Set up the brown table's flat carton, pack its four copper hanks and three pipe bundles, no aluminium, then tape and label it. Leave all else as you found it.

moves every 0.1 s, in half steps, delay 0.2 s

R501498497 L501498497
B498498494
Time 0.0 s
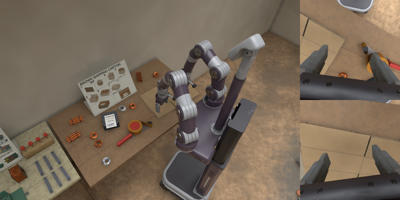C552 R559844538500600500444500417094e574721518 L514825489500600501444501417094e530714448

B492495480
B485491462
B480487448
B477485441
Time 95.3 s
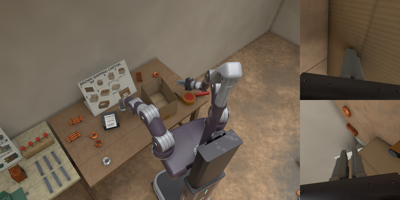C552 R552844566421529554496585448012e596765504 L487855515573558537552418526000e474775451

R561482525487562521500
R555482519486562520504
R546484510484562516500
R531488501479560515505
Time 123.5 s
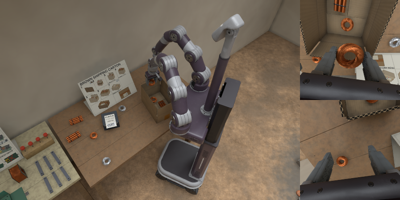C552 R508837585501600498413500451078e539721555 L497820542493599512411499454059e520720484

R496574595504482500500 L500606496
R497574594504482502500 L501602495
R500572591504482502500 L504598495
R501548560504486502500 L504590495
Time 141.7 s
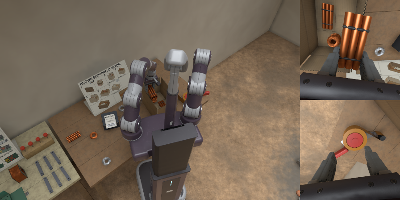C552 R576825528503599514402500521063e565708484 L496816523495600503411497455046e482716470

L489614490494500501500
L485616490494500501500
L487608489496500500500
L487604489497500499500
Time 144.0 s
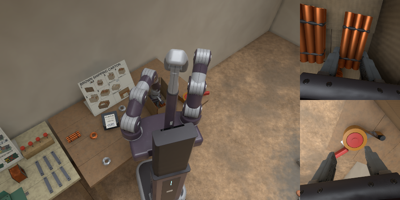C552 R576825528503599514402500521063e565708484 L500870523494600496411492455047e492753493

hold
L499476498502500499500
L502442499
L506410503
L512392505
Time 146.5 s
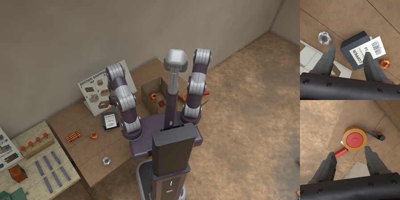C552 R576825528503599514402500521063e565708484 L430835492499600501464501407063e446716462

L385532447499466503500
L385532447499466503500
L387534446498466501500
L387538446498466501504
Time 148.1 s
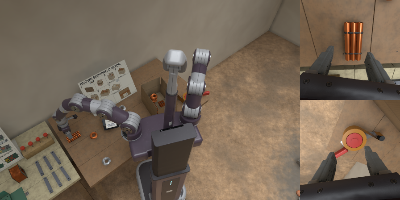C552 R575825528503599514402500521063e565708484 L347860453501600500545500411071e395754442

L494514485500482500500
L488532472500468500500
L493544476500476500500
L497544488
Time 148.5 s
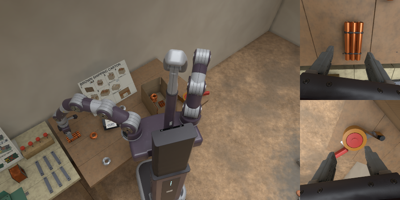C552 R576825528503599514402500521063e565708484 L347860453500600500546500411071e394755442

L501540497
L503534498
L502520499
L502508499501498502467
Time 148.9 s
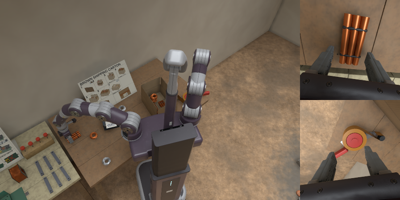C552 R575825527503599514402500521063e565708484 L345871449501600500559499419071e392764440

hold
hold
hold
L502494499
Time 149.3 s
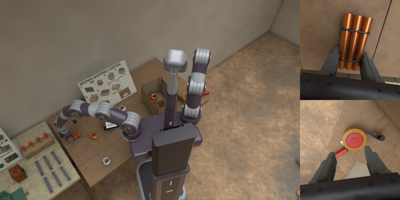C552 R575825528503599514402500521063e565708484 L345874449500600500559500419046e391766440

L502470499
L502440499
L504424500
L503428498
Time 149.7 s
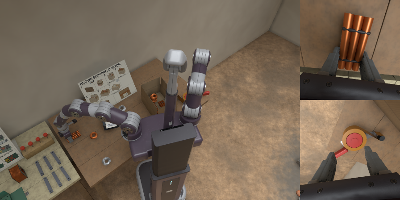C552 R575825528503599514402500521063e565708484 L345870449500600500559500419046e392764440

L502454499
hold
hold
hold
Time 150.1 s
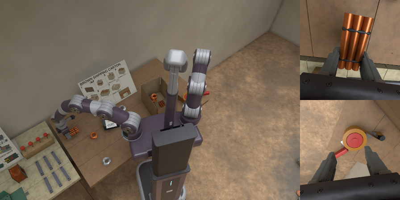C552 R576825528503599514402500521063e565708484 L345859449500600500559500419046e394754440

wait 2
L503494498
L503494498
L503494498
hold
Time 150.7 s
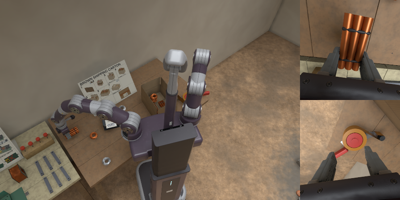C552 R576825528503599514402500521063e565708484 L345859449500600500559500419046e394754440

hold
L549482520500508500500
L593468540500516500500
L612460548500520500500
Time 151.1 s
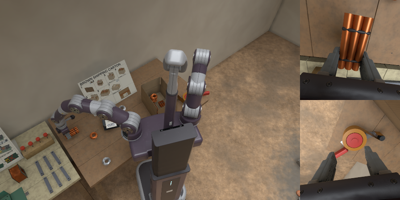C552 R575825528503599514402500521063e565708484 L346859450500600500559500419046e394754439

L611460546499520498500
L608458546499522498500
L608458546499526498500
L609458547499528498500
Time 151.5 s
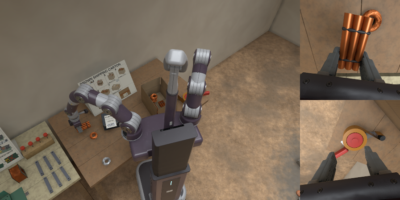C552 R576825528503599514402500522063e565708484 L366852459499600499548500412046e405739446

L608458546501528497500
L608458546501530497500
Re499500498 L608460546499534498500e569454527
L609462547500538500500
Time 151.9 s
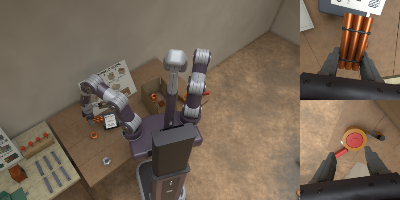C552 R576825528503599514402500521063e565708484 L388844470498600499530499405046e419727453

L609464547502540499500
L609466547501542497500
L609468547501542497500
L609466547501544497500
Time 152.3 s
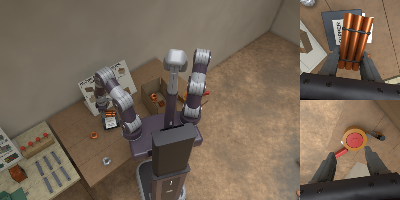C552 R576825528503599514402500521063e565708484 L414836482497600499499499400046e435718458

L607466548501546497500
L607464548501546497500
L607460548502544499500
L607458548502544499500
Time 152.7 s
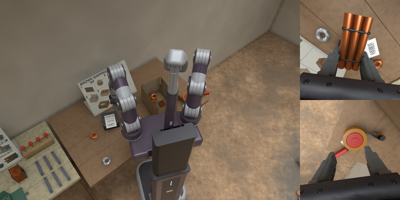C552 R576825528503599514402500521063e565708484 L437829493496600500467498406046e451713460

L605456548501542497500
L607458548501540497500
L606462549501538497500
L608466550502536499500
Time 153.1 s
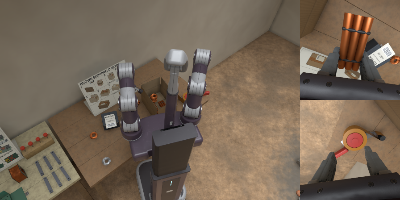C552 R576825528503599514402500521063e565708484 L457822502495600501442498418046e463710460

L610472549502534499500
L613484550501532497500
L613498550501530497500
L610512549501526497500
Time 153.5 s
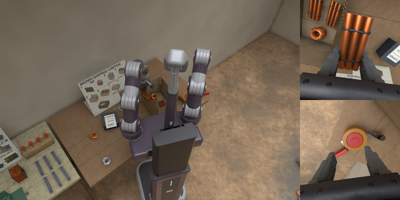C552 R576825528503599514402500521063e565708484 L483815515495600502421498439046e473711462

L601524545501524497500
L561556525499516498500
L515586503496506500500
L490600492494500501500
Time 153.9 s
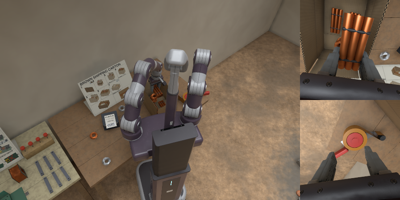C552 R576825528503599514402500521063e565708484 L504819525496600502411497454046e485719472

L487602489494500501500
L488600491497500502500
L488592491498500501500
L485584490
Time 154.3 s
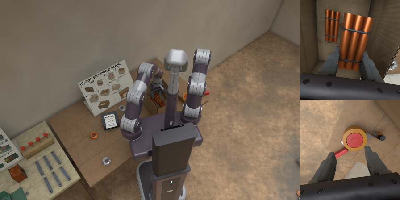C552 R576825528503599514402500521063e565708484 L504841524494600497411494455046e489731481

L484574489
L489562493
L492548495
L498528497
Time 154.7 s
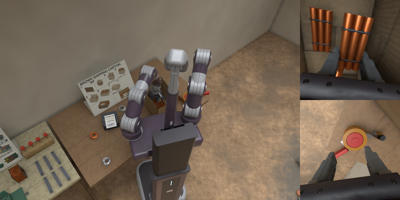C552 R576825528503599514402500522063e565708484 L501859523494600497411493455046e491743488

hold
L499498498
hold
hold
hold
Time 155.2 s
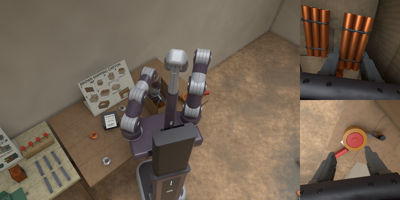C552 R576825528503599514402500521063e565708484 L501864523494600497411493455046e491748490

L498498497498500501510
L498498497500500500509
hold
hold
L497484499
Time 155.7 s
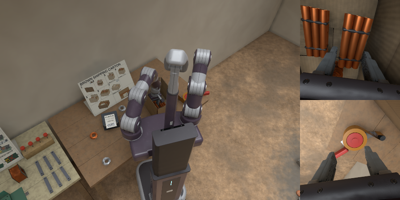C552 R576825528503599514402500521063e565708484 L501864522494600496411493455055e491748490

L496456500
L501428502
L510410506
L516396507503500501500
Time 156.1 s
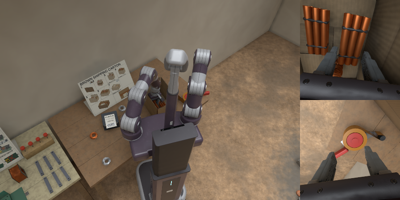C552 R576825528503599514402500521063e565708484 L500860523494600497411493455055e491745489

L514392508504500500500
L511390507506500499500
L510388506505500497500
L484404493505496497500
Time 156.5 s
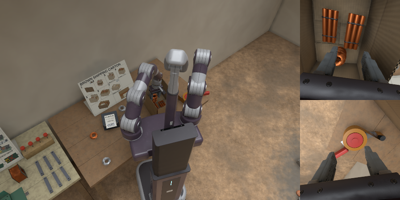C552 R576825528503599514402500521063e565708484 L503839524494600499411495455055e489731481

L439440467502488499500
L403470446500482500500
L392486438497480499500
L391498437497478499500
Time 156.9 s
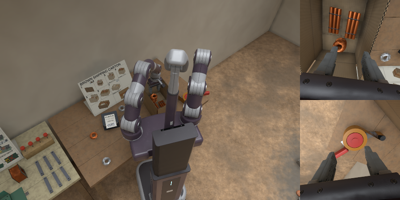C552 R576825528503599514402500521063e565708484 L499820522496600503413498451055e483718471

L392512438498478501500
L394522437498478501505
L395530436498476501500
L396536438498476501504
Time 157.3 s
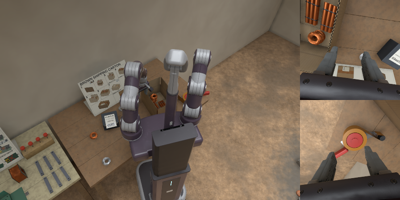C552 R576825528503599514402500521063e565708484 L476820509497600502421499439055e472712462

L397538440498476501500
L397538440498476501504
L397538440501476502500e439510503
L396536438501476502504e433514500
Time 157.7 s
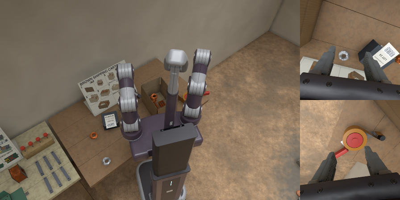C552 R576825528503599514402500521063e565708484 L454828496498600501433499426063e461712460

L397532440498476501500e431520497
L395530439498476501504e427524490
L395528439499476503500e425524484
L393530440499478503504e423528480
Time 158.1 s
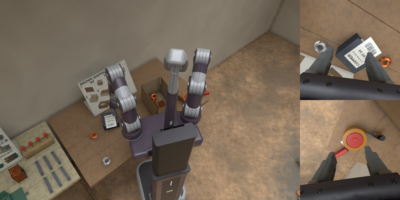C552 R576825528503599514402500521063e565708485 L432836484499600501447500415071e446715460

L393534440498480501500e422532478
L397540440498484501505e421538477
L401548442499488503500e419546476
L409562444498492501500
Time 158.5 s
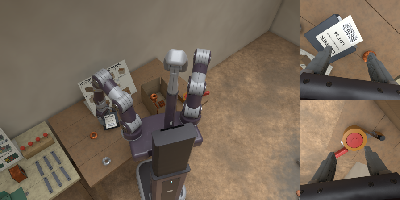C552 R576825528503599514402500521063e565708484 L410843472500600501461501408079e429721455

L425576447
L446566460
L475534477
L495508491
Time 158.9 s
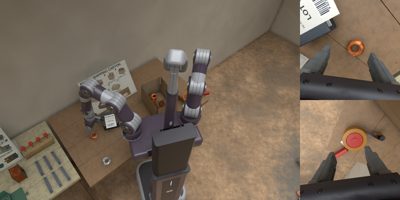C552 R576825528503599514402500521063e565708484 L391856460501600500467501406084e412734450

hold
hold
hold
hold
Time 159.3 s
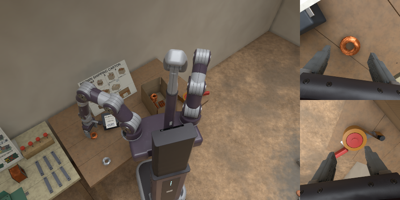C552 R576825528503599514402500521063e565708484 L388860457500600500467500406084e408738449

L497500499
hold
hold
hold
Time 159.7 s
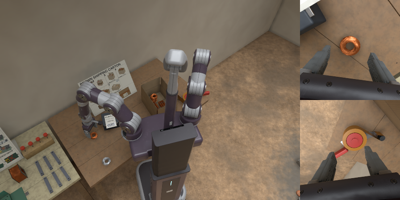C552 R576825528503599514402500521063e565708484 L387860457500600500467500406084e408738449

L502530499500498500500
L501558497
L499562498
L499550498
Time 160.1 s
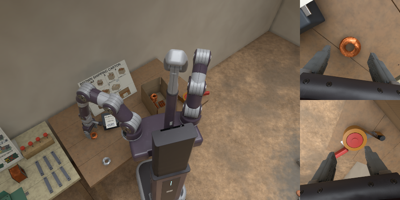C552 R576825528503599514402500521063e565708484 L387865457500600499468500405084e407740449

L502530499
L503512498
hold
hold
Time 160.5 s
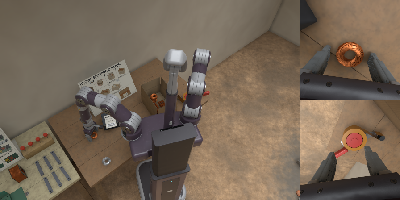C552 R575825528503599514402500521063e565708484 L387874457501600499468500405084e403750451

hold
L500498500500500500466
hold
hold
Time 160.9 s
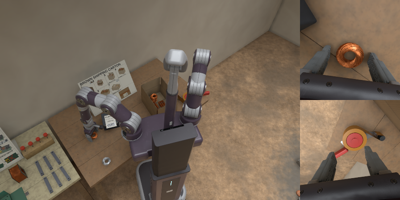C552 R576825528503599514402500521063e565708484 L387874457500600499468500405084e403750451

hold
L502482499
L502456499501500502493
L501434497501500502504
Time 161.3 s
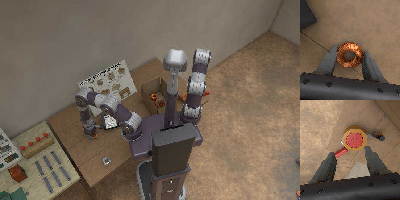C552 R576825528503599514402500521063e565708484 L387874457500600499468500405055e403750451

L501428497
L502442499
L502470499
hold
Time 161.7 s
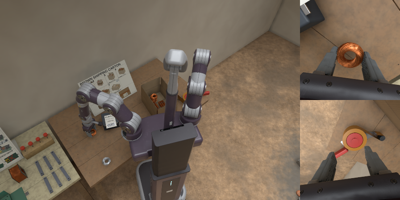C552 R576825528503599514402500521063e565708484 L387863457499600500468500405055e407740449

hold
hold
hold
hold
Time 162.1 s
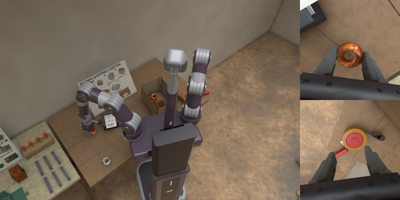C552 R576825528503599514402500521063e565708484 L387859457500600500468500405055e409737449

hold
L540466516502504499500
L579434535502510499500
L598426544501514497500
L604432550501514497500
L603442553502516496500
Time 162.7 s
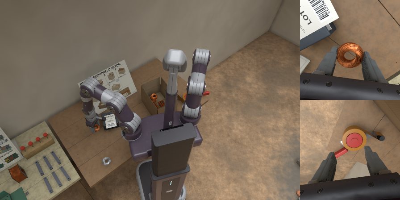C552 R575825528503599514402500521063e565708484 L397851462499600500463500407055e416730451

L604450555502520496500
L606458558502524496500
L608462562502524496500
L608466562502524496500
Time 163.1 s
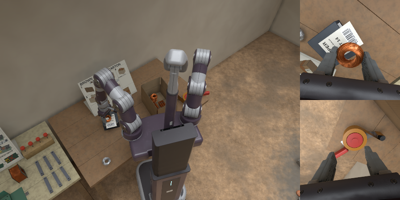C552 R576825528503599514402500521063e565708484 L416841473500600501453501412055e434719456

L609468559504526495500
L607466560504526495500
L607462560501526495500
L607458560501526495500
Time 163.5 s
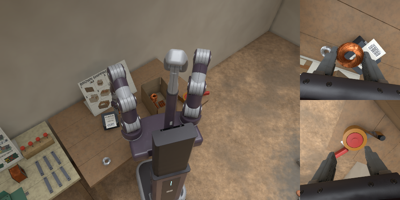C552 R576825528503599514402500521063e565708484 L442833488501600502436502423055e451713460

L606458558502524496500
L607456560502524496500
L607456560502524496500
L610462561504526495500
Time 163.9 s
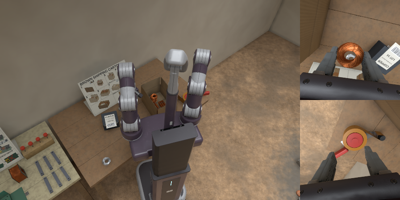C552 R576825528503599514402500521063e565708484 L465824501502600502423503437055e464711461

L611470562501524495500
L611482562501518495500
L613492561502512496500
L613506561
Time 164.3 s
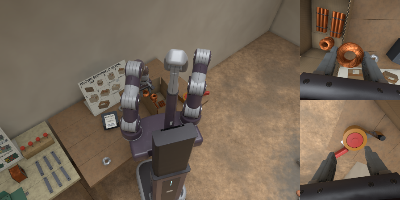C552 R576825528503599514402500521063e565708484 L488817515505600502413505451055e474712464

L605522556
L570554536
L530584515
L508598502
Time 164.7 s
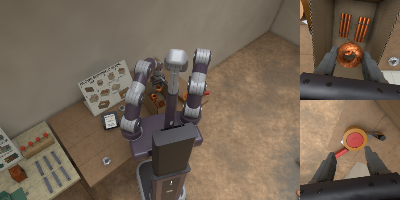C552 R576825528503599514402500521063e565708484 L511821528505600502411506454055e486720474

L504602500
L508598502
L511594503
L512584505
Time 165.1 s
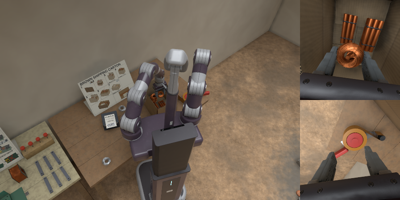C552 R576825528503599514402500521063e565708484 L513839529506600502411506454055e491733483

L509574504
L505562501
L502548499
L499528498
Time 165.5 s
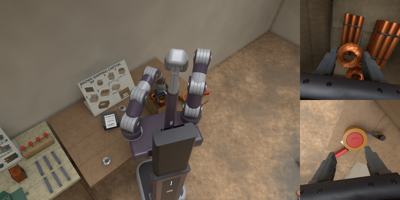C552 R576825528503599514402500521063e565708484 L516860531506600502411506454055e495747490

hold
hold
L499500498500500500510
L499500498500500500509
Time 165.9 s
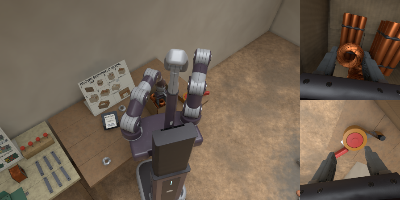C552 R576825528503599514402500521063e565708484 L516865531506600503411507454055e496752491

hold
hold
L498492497
L498468497
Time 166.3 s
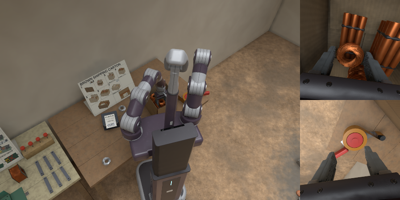C552 R576825528503599514402500521063e565708484 L516865531506600503411507454064e496752491

L496442498
L490418494
R492498502500496500492 L483404491
R455494526504474495500 L483394491
